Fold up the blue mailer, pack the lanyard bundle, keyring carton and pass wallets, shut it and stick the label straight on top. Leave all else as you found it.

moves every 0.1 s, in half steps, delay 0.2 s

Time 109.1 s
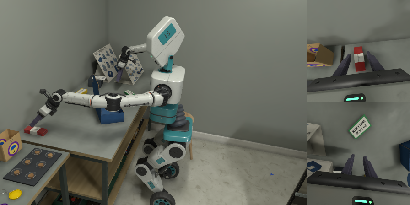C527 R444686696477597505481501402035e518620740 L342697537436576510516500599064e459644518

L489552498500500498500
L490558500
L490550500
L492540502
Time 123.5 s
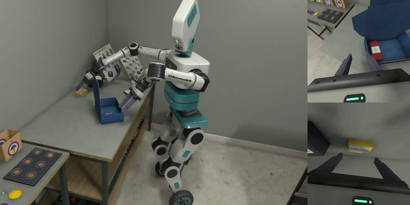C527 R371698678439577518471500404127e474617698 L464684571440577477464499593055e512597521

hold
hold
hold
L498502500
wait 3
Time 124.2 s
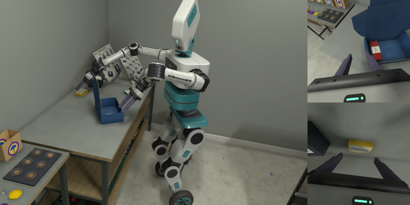C527 R371698678439577518471500404127e474617698 L464684571440577477464500593055e512597521

R496526501
R492550502
R490558502
R490550502
R494540501
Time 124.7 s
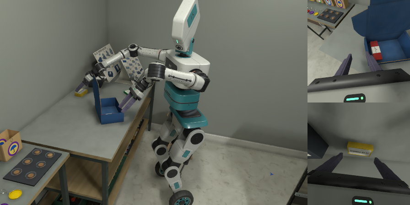C527 R370703678439577518471500404127e473620696 L464685571440577477464500593055e512597521

R496530501
R496516501
R498506500
hold
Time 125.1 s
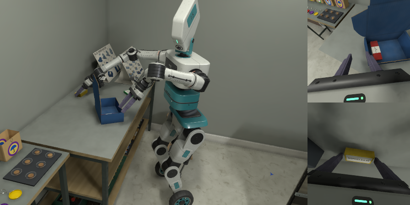C527 R369712678439577518471500404127e472627692 L464685571440577477464500593055e512597521

hold
R500500500500500500475
hold
hold
hold
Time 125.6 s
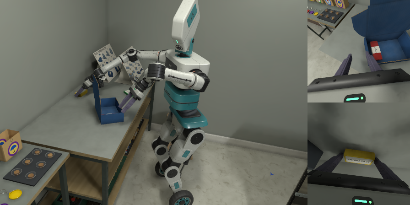C527 R368713679439577518471500404127e472627692 L464685571440577477464500593055e512597521

hold
hold
R500500500500500500497
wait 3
R500472500
R504444499e502458518
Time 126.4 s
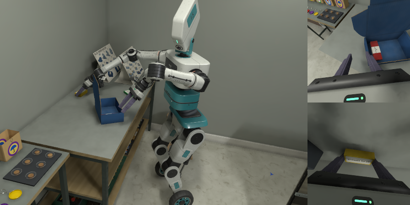C527 R368713679439577518471500404103e472627692 L464685571440577477464500593055e512597521

R514434497501496498500
R533442492502492493500
R562456483503486487500
R591468476504480483500
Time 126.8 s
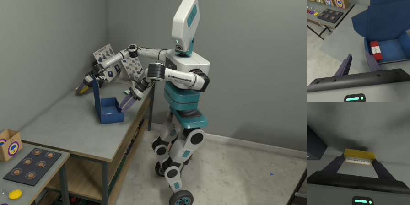C527 R371702678439578518473501404103e472620695 L464685571440577477464500593055e512597521

R605474468505474478500
R606474462504470474500
R604476452504466474500
R600478445502464475500
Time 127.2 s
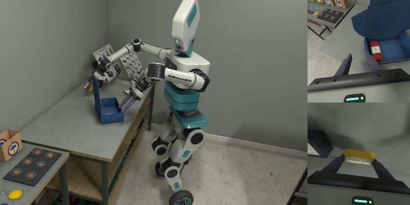C527 R390695672448585511490507401103e479611708 L464685571440577477464500593055e512597521

R591476433497466480500e516478517
R579474421494468485500e510480508
R569474411492472494500e501486498
R558474401490476502500e495488489
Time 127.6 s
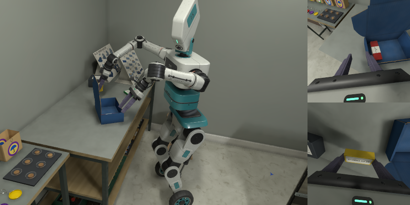C527 R411690659461592499517506402103e484606714 L464685571440577477464500593055e512597521

R547480396490482511500e489490480
R540488393490488517500e483492471
R531500391489492521500
R525508391489494523500
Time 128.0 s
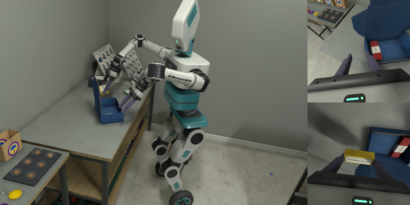C527 R423685638458590487532502405103e483603712 L464685571440577477464500593055e512597521

R519516394489496523500
R514520406491498521500
R508514440493498514500
R503506477
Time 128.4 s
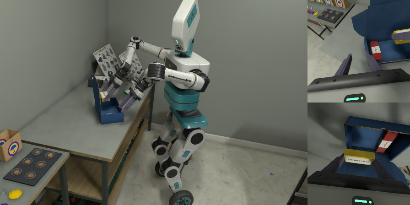C527 R428688614444580479536501407103e476605700 L464685571440577477464500593055e512597521

R501500496499500502500
hold
hold
hold
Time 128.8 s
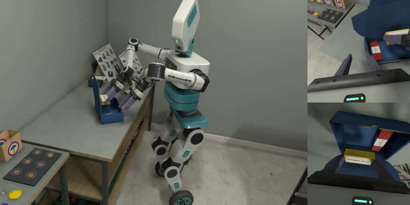C527 R429689609440576477536500407103e473608693 L464685571440577477464500593055e512597521

hold
hold
R498498500
hold
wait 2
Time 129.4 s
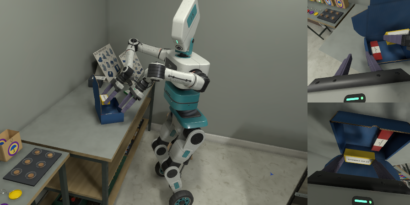C527 R429689609440576477536500407103e473608693 L464685571440577477464500593055e512597521

R503524503
R503550503500500498500
R502562501
R500562502
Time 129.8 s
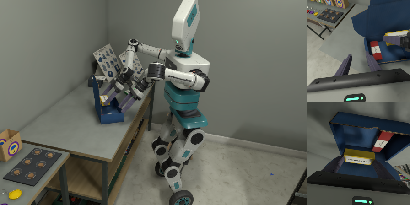C527 R429694609440577477536500407103e472611693 L464685571440577477464500593055e512597521

R502562500e494536483
R502558500e494532485
R502544500e498526490 Le498498500
R500528500e499518494
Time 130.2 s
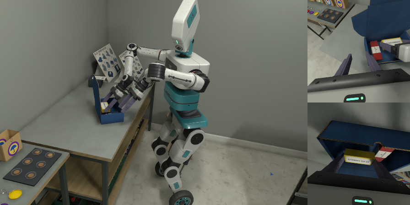C527 R429708609440577477536500407103e471619690 L464685571440577477464500593055e512597521

R500516500e499508496
hold
hold
hold
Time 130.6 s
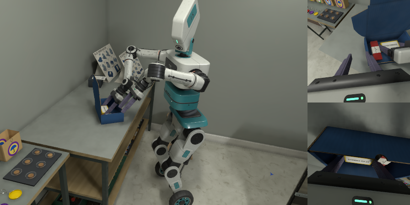C527 R429712609440577477536500407103e471621689 L464685571440577477464500593055e512597521

R500500500500500500509
hold
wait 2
R502478501
R500442502
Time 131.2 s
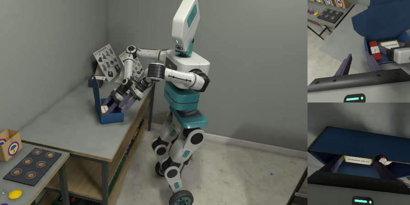C527 R429712609440577477536500407112e470621689 L464685571440577477464500593055e512597521

R500416500
R500408502500502500500
R510422524501512494500
R525446560501530485500
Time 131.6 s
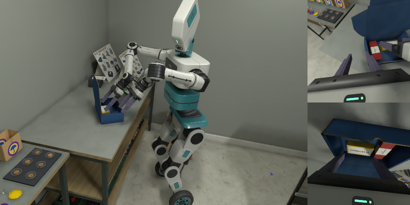C527 R429696609440577477536500407112e472612693 L464685571440577477464500593055e512597521

R537470586500550475500
R543488599498570466500e515478527
R541498591494582460500e510484516
R533502568490586457500
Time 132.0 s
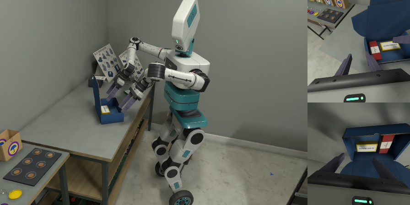C527 R435688623447585492508496400112e475606698 L464685571440577477464500593055e512597521

R534506564486580458500
R543512582485564465500
R549516601488548474500
R551518609489532482500
